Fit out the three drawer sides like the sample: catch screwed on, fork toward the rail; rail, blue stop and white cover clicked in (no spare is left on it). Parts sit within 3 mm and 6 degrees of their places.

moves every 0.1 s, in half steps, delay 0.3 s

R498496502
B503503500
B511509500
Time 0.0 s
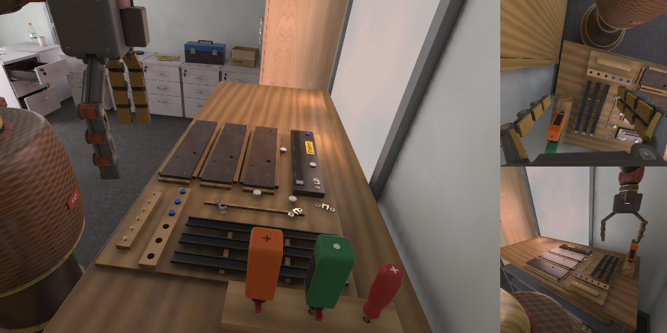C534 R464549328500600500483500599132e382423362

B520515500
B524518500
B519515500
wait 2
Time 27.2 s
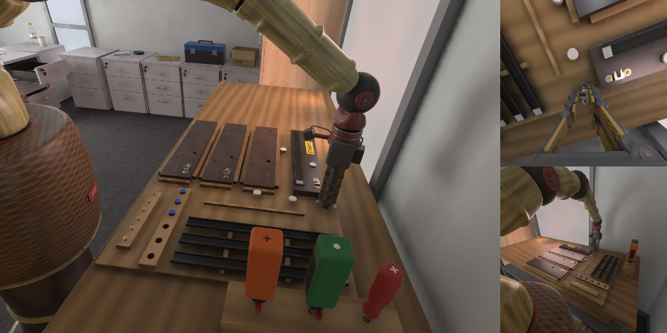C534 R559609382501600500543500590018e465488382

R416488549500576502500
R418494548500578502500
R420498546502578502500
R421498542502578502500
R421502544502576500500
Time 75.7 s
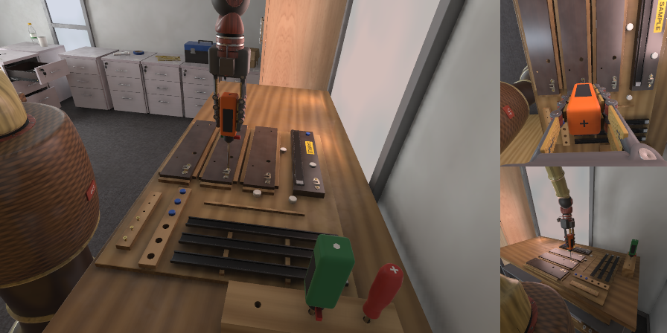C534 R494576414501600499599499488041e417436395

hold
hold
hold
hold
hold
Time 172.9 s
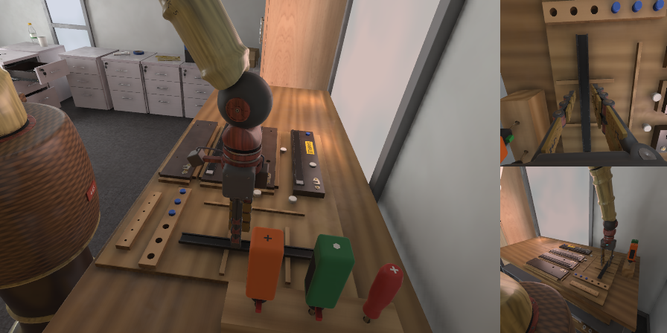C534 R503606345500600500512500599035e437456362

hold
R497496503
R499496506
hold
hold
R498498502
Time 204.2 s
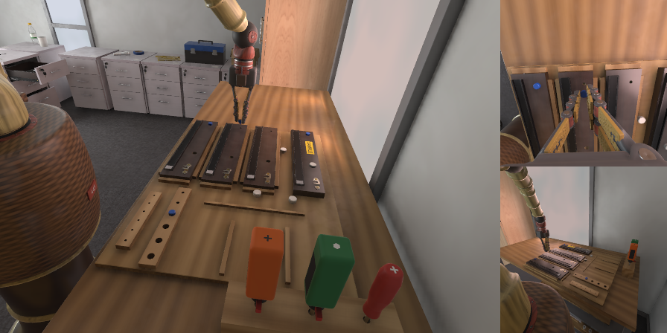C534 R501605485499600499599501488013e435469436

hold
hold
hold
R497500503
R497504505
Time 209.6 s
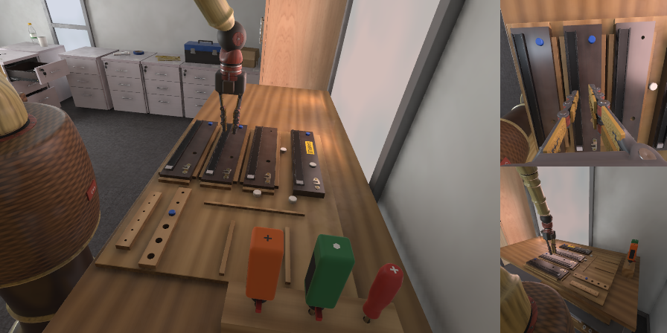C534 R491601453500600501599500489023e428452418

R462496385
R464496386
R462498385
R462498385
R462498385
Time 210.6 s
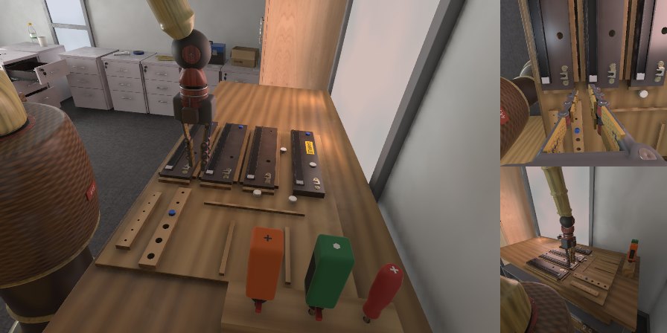C534 R472601397500600501599500489023e419441389

R466514394
R474526414
R483536447
R493534478
R497518493
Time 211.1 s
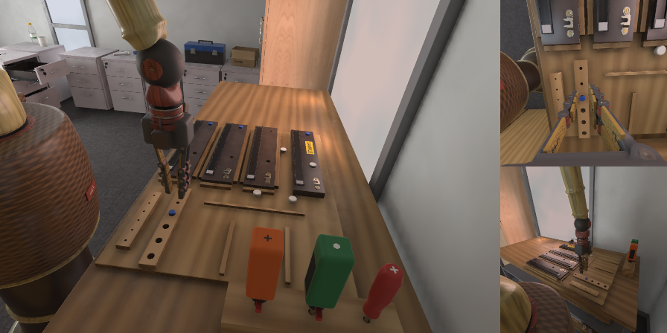C534 R464603370500600501599500489023e417440375

hold
hold
hold
hold
hold
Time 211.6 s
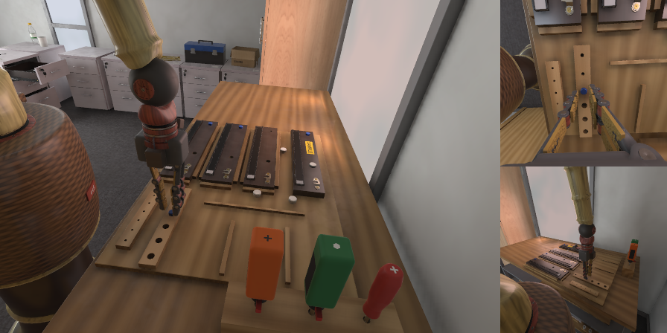C534 R463608367500600500599500489023e420443373

hold
R500498502
hold
R500500502
hold
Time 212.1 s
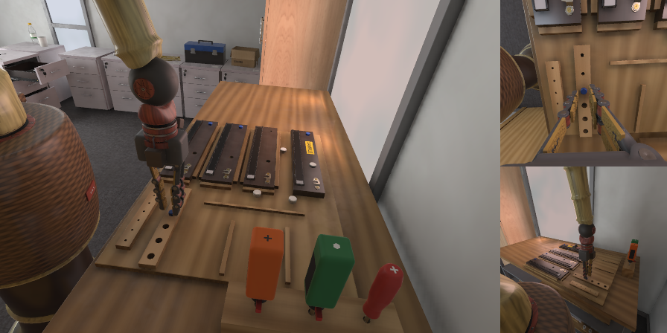C534 R463608367500600500599500489023e420443374

R498498500
hold
hold
R498504500
R498510500
R498512500
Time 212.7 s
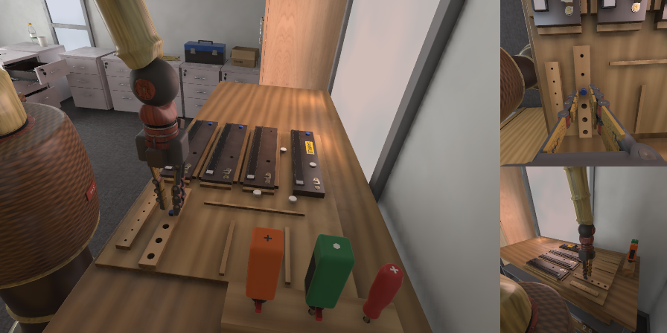C534 R463608367500600500599500489023e420444374

R498510500
R496508499
R496506501
R498502500
hold
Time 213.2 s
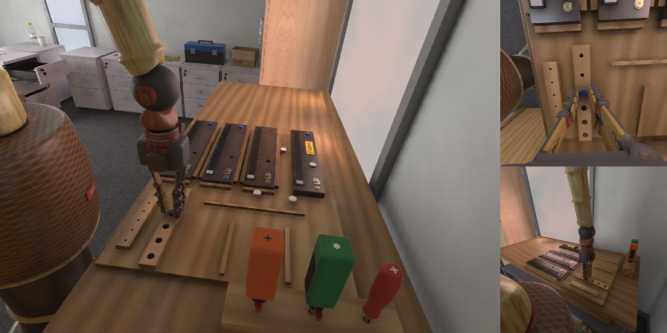C534 R463612367500600500599500489023e422446373

hold
R498498502500500500485
Re513498497
hold
R498496500
hold
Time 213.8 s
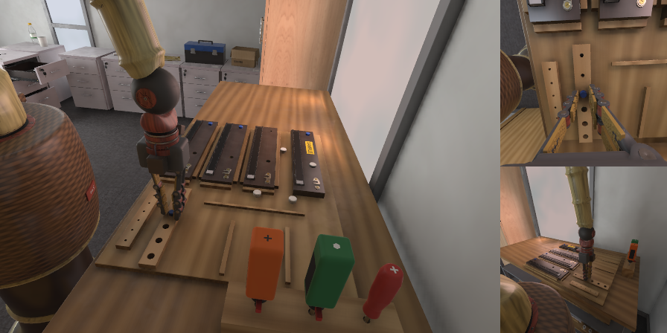C534 R463612368500600500599500489023e423446373

hold
hold
hold
hold
hold
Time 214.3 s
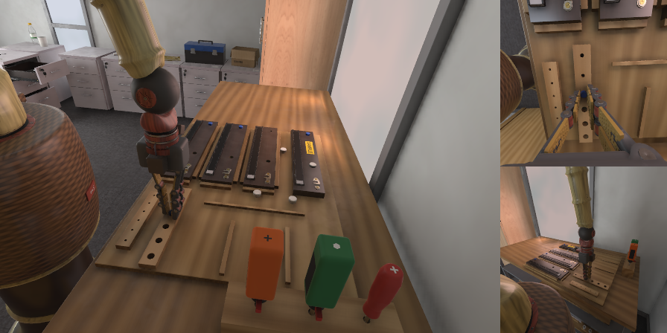C534 R463612367500600500599500489014e423446373

hold
hold
R498478500
R500458502
R509440516
R517440536
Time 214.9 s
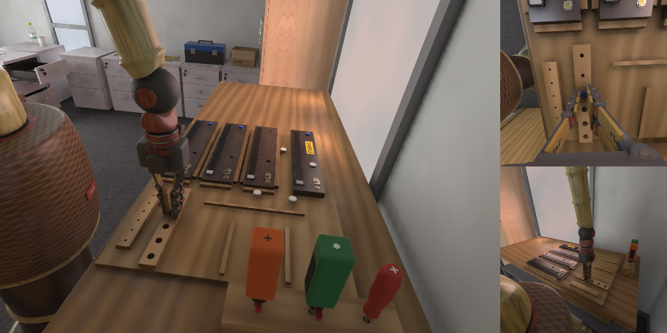C534 R463611368500600500599500489014e423445373

R537456565
R551476587
R556492598
R558496601
R556498600
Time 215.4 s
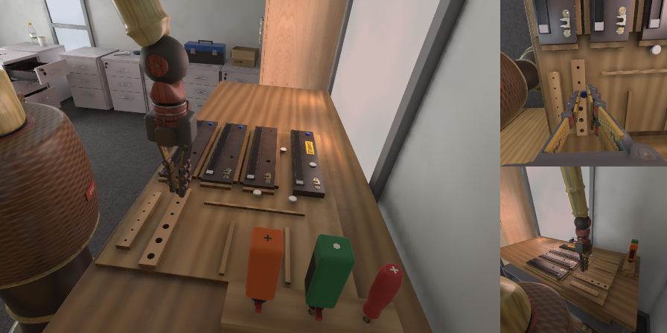C534 R470600379500600499599500488014e418440381

R556496598
R558496599
R558498599
R558498599
R558498599
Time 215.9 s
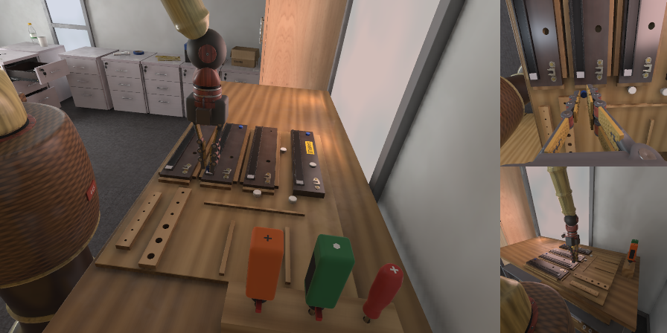C534 R485600404499600499599500489014e425444394

R556498598
R557498596
R557496596
R557496596
R556496598
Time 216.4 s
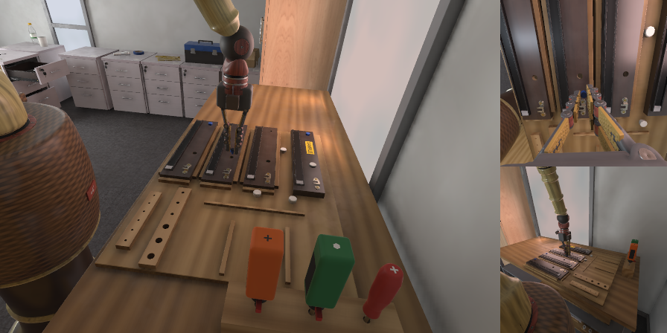C534 R499600429499600499599501489014e433452407

R556496598
R557496596
R557496596
R557496596
R557498596
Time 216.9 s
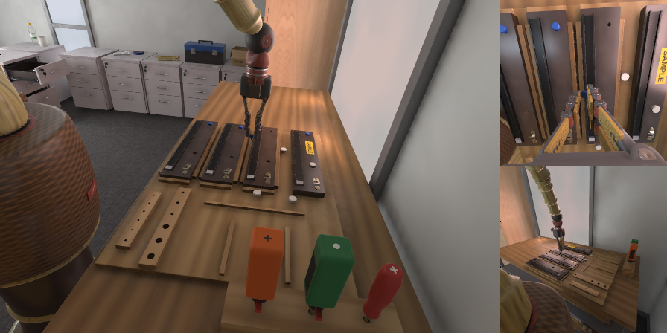C534 R514600454499600499599501489014e440463419

R555504594
R549512584
R534524559
R518532531
R504522509
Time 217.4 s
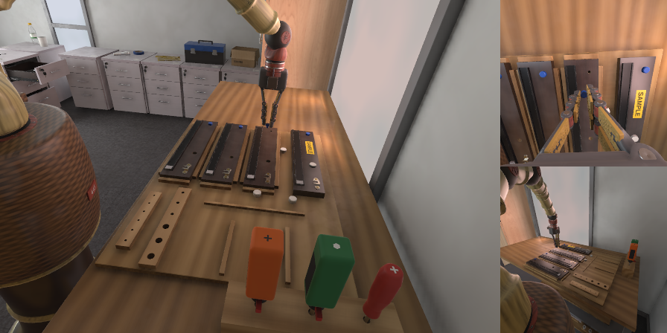C534 R528601478499600499599501489014e448480432

R498506500
hold
hold
hold
hold
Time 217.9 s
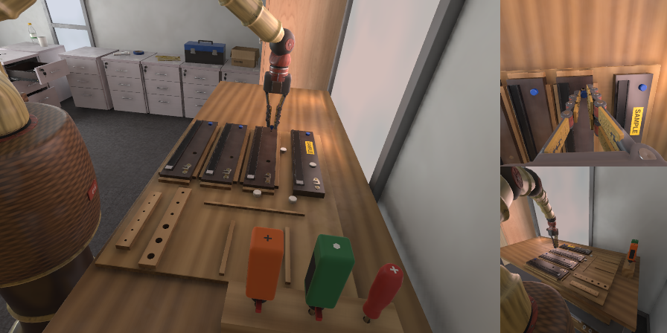C534 R531606482500600500599500489014e450487435

hold
hold
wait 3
R497494495
hold
hold
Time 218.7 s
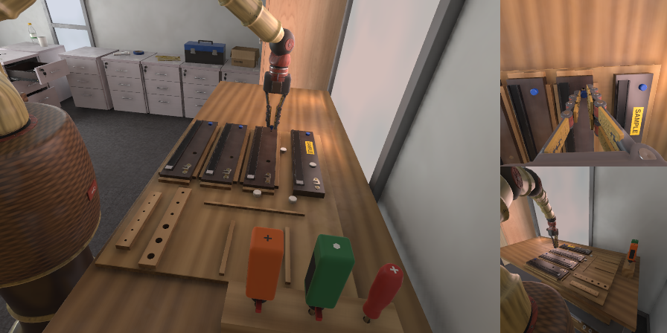C534 R531606483500600500599500489014e450487435

hold
R498500502
R499504506
R496506507
R497504503
R498504500
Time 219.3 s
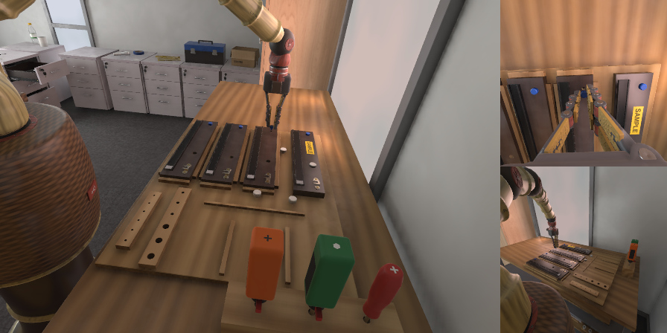C534 R531607483500600500599500489014e450487435

R498504498
R498504498
R498504498
hold
hold
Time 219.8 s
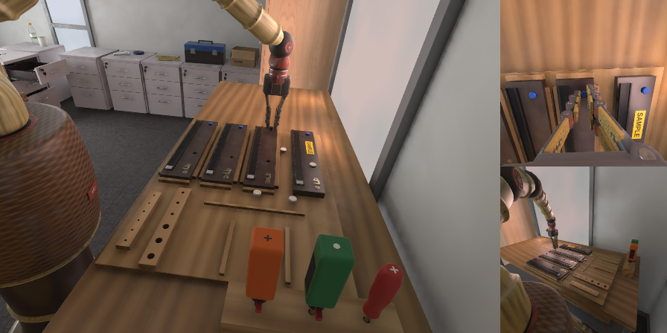C534 R531609484500600500599500489014e450489436

R497496497
hold
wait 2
R498502498
R497510497
R495518497
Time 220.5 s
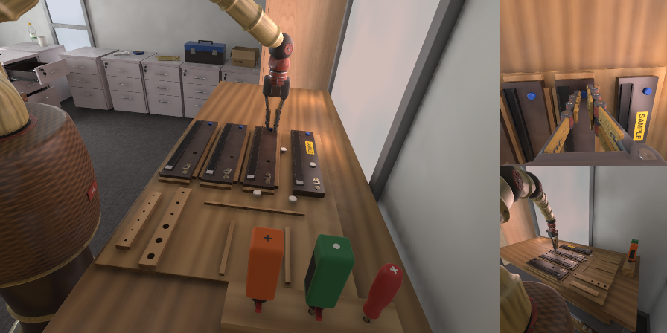C534 R531610484500600500599500489014e451489436

R495522495
R495516497
R497508497
R497502497
R497498497
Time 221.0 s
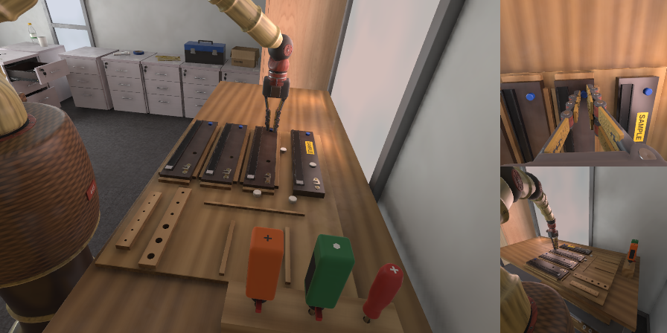C534 R531611484500600500599500489014e451491436

R497496497
R497494497
hold
hold
hold
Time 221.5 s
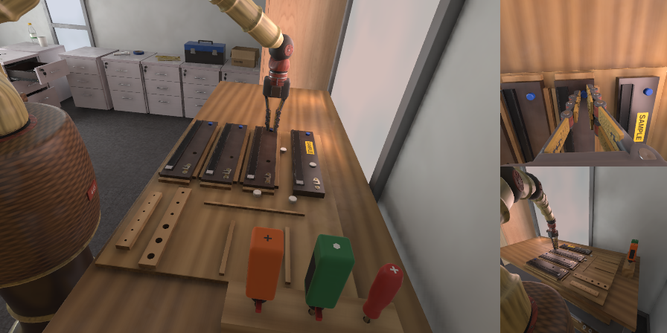C534 R531611484500600500599500489014e451490436

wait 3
R497492497
hold
hold
R498494498500500500510
R498494498500500500508
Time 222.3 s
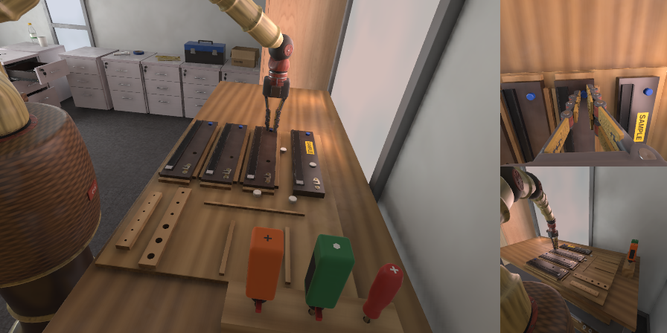C534 R531610484500600500599500489014e450489436

hold
hold
hold
R497494497
hold
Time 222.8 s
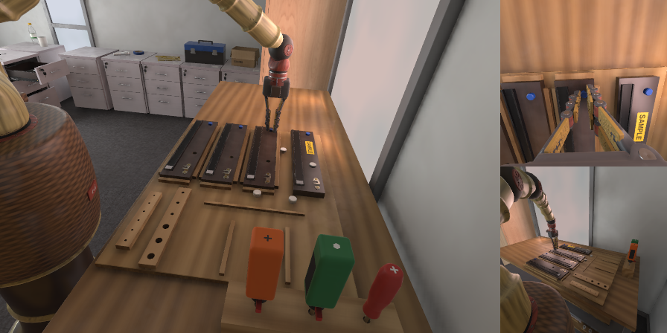C534 R531610484500600500599500489016e450490436

hold
R498490498
R498476498
R501466486500486500506
R506466464500458500500
R512476445500436500500
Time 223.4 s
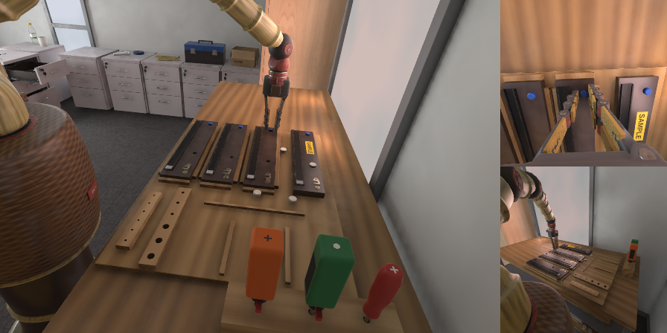C534 R531609484500600500599500489022e450489435

R516486438502426500500
R515494440500424500500
R512496443500422500500
R510494443500422498500
R510496443500422500500
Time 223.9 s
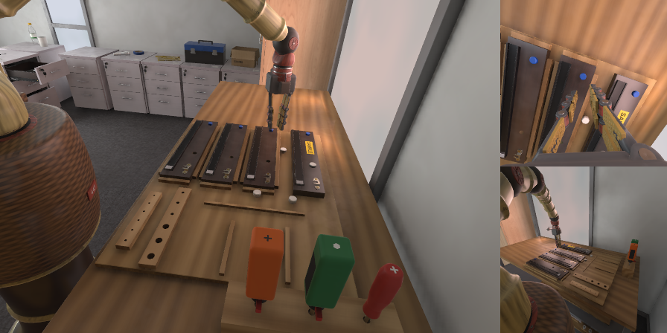C534 R534604472500600500593500538028e451483429

R513496441500422500500
R515500440500422500500
R515504442500430500500
R511510451500440500500
R505510466498458498500
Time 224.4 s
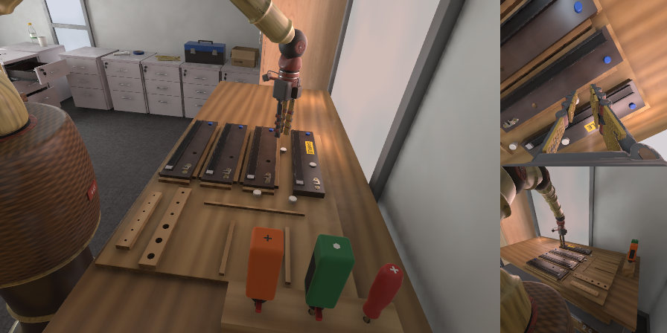C534 R538604459500600501549499587028e453481422

R501506484498478498500
R499498496
hold
hold
hold
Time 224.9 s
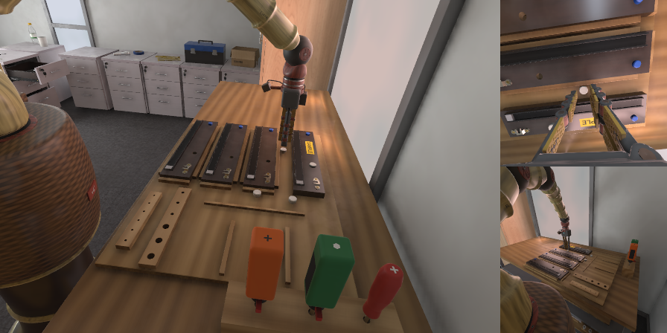C534 R540607452501600500519500598028e454481418

hold
hold
R498498498
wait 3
R498502498
R497510497
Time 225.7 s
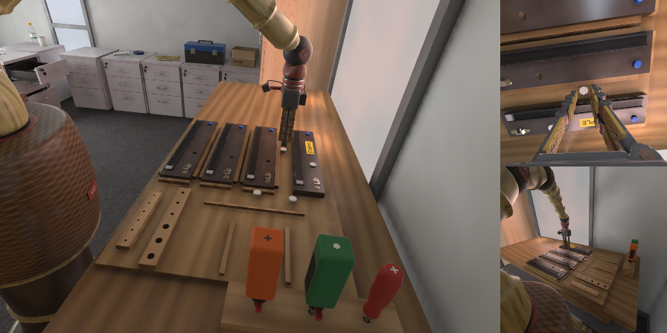C534 R540607452501600500520500598028e455481419

R497522497
R498526498
R498520498
R498510498
hold
hold
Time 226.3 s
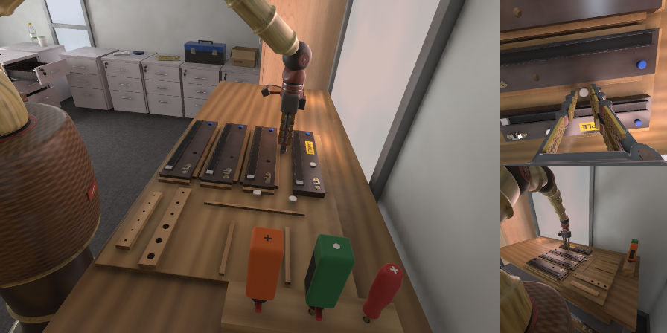C534 R540612452501600500520500598028e456485419

R498496498
R498496498500500500482
hold
hold
hold
hold
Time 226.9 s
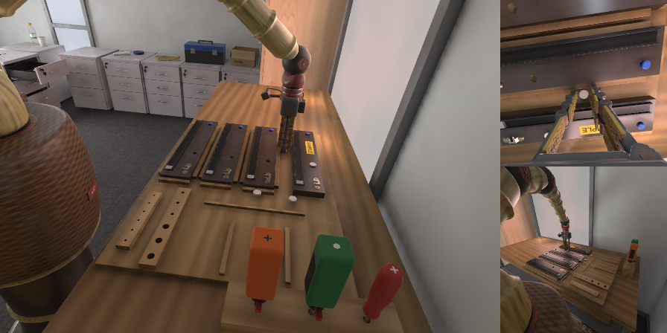C534 R540613451501600500520500598028e456485419

hold
hold
hold
hold
hold
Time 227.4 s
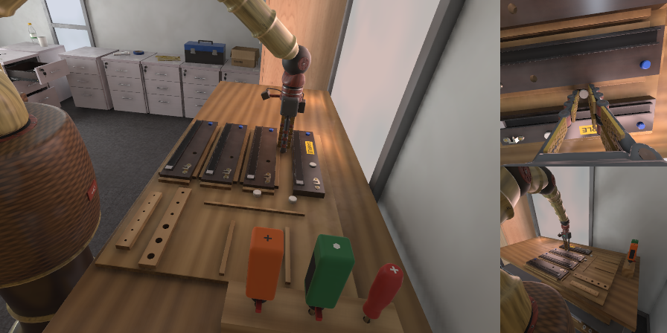C534 R540613451501600500520500598020e456485419

R498480500
R497462495
R490446481
R476454460
R463470437
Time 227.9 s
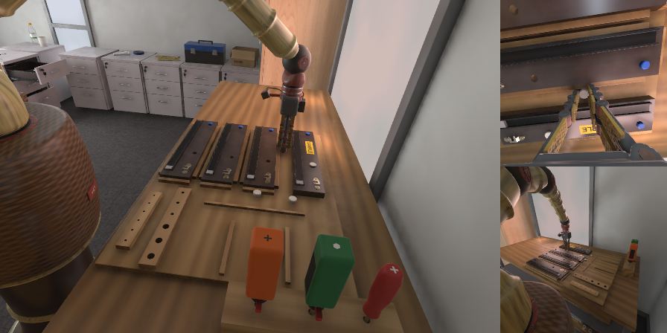C534 R540610452501600500520500598019e455483419

R458484421
R454496418
R459500425
R467506444500500502500
R478510460
